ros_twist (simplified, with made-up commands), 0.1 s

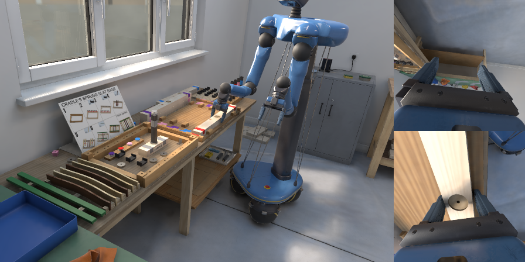R 491 3 26, 11 -11 -99, -70 70 -16, 68. L 386 474 201, 44 38 -81, -64 76 0, 94. Base. Camera 1235 1778 790, -29 -86 -41, -95 29 7

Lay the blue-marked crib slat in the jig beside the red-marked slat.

right_twist: {linear: {x: 0.000, y: 0.001, z: 0.127}, angular: {x: 0.00, y: 0.00, z: 0.00}}
right_gripper: {position: 0.068}
left_twist: {linear: {x: 0.000, y: 0.000, z: 0.000}, angular: {x: 0.00, y: 0.00, z: 0.00}}
left_gripper: {position: 0.094}
cmd_vel: {linear: {x: 0.000, y: 0.000}, angular: {z: 0.00}}
